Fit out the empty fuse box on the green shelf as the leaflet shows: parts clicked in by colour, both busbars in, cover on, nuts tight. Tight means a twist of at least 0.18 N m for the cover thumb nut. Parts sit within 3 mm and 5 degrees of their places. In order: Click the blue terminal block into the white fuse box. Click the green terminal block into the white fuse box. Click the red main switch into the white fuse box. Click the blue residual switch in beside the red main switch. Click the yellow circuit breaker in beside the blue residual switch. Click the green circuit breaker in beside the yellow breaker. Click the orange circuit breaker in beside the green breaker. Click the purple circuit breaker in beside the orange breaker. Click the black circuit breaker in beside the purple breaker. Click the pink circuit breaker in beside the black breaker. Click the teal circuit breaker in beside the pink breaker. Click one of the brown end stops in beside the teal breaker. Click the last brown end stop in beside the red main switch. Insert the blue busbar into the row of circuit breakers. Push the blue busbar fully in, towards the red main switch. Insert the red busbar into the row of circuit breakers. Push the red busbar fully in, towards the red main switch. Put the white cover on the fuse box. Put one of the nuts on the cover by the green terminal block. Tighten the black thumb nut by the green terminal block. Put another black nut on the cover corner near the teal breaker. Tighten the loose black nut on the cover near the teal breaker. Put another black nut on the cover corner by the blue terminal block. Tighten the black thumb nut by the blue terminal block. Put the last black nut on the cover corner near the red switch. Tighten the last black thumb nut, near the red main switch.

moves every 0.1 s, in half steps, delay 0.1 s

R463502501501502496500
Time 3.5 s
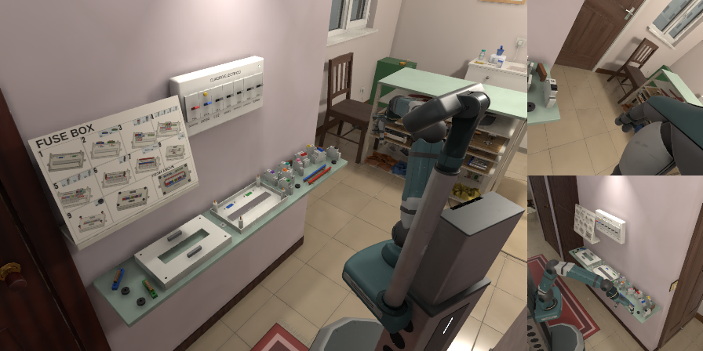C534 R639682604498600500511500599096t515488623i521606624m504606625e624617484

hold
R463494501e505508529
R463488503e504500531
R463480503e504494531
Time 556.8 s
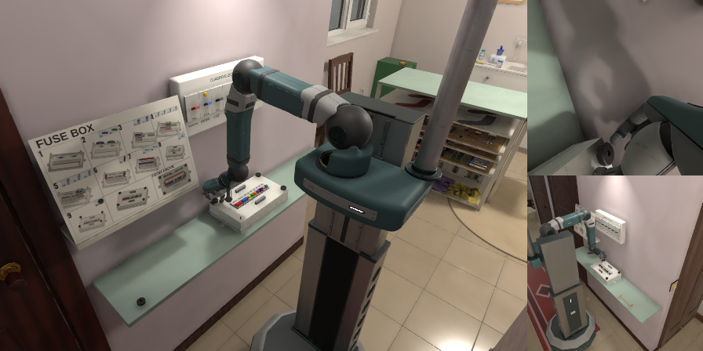C534 R455717523504594534404494528021t515521624i515572625m507543574e487581491

hold
hold
Rt500504500i500496500
hold
Rt500504500i500496500
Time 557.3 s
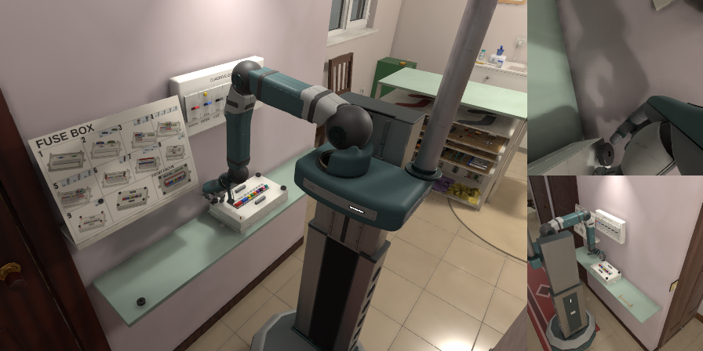C534 R455717523504593538403495524020t515522624i515571625m507543574e486582490

Rt500504500i500496500
Ri500496500
Rt500503500i500496500
Rt500504500i500495500
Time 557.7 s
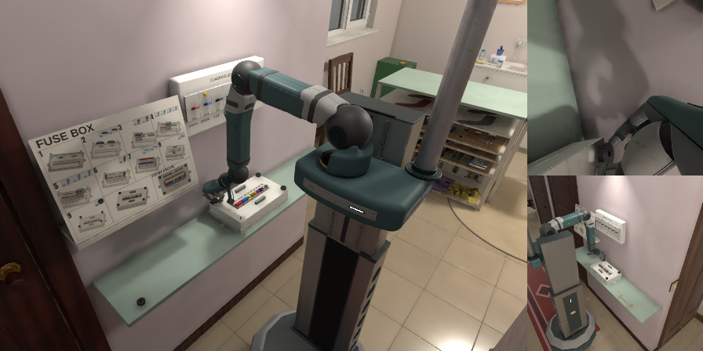C534 R455717523504593538403495524012t516527624i515566625m507543574e486582490

Rt500501500i500501500
Rt500509498i501490497m500500499
Rt501519494i503480493m500500497
R482502478t503527490i505473489
Rt502526490m500500497
Rt502527490i505473489m500500497
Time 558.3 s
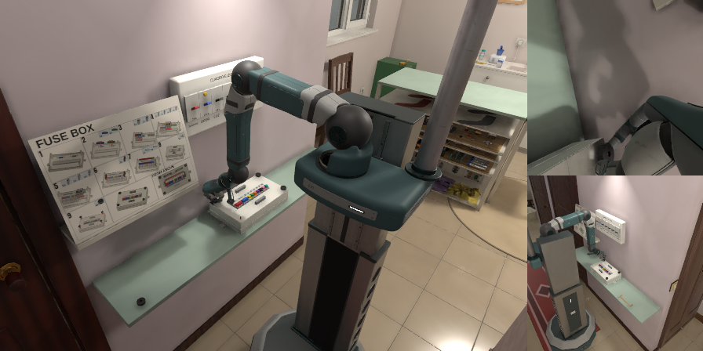C534 R455717523504593538403495524008t516530624i515563625m507544571e486582490

Rt502526490m500500497
Rm500500497
hold
R482502478498506502500m500500497
R481500480489516504500
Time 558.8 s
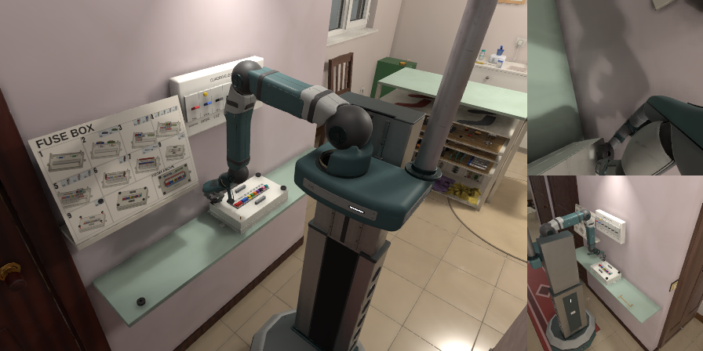C534 R455717523504593537403495524008t516531624i515563625m507544567e486582490

R481500482482524507500m500500497
R483500482478528508500
R483500484478532510500
R483500484477534512500m499501499
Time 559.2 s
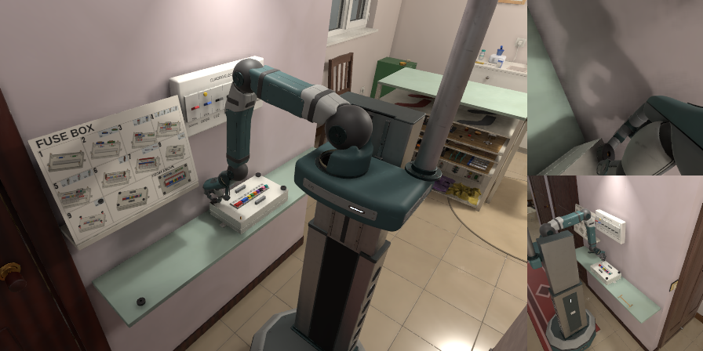C534 R455717523504597523409494541008t514531624i516563625m507544564e487581491

R485500485479532512500
R485502483484530511500
R485502483488524510500
hold
